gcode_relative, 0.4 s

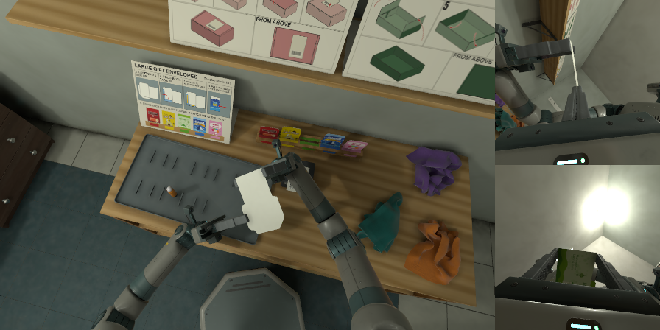R 527 -43 377, -36 61 70, 0 76 -66, 94. L 423 -12 315, 3 -79 61, -36 56 75, 0. Base. Camera 283 6 1131, 35 -5 -93, -12 -99 1

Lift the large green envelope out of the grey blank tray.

T1 G91 G1 X0.3 Y-1.1 Z-0.9 A0.0 B0.0 C0.0 S109.9
